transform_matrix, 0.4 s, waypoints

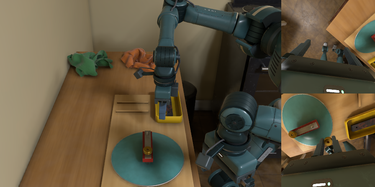R 461 -184 130, 0 0 -100, -57 -82 -1, 26. L 513 174 193, 0 0 -100, 0 -100 0, 110. Base. Camera 874 495 752, -36 -74 -57, -90 44 -1
right matrix: 0.822 -0.570 0.004 0.461 -0.570 -0.822 0.005 -0.184 0.000 -0.006 -1.000 0.130; gripper: 0.026
left matrix: 1.000 0.001 0.000 0.513 0.001 -1.000 0.000 0.174 0.000 0.000 -1.000 0.193; gripper: 0.110
base: 0.000 0.000 0.000

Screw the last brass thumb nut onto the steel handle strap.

right matrix: 0.977 0.212 0.009 0.519 0.212 -0.977 0.000 -0.168 0.008 0.002 -1.000 0.120; gripper: 0.020
left matrix: 1.000 0.001 0.000 0.514 0.001 -1.000 0.000 0.174 0.000 0.000 -1.000 0.193
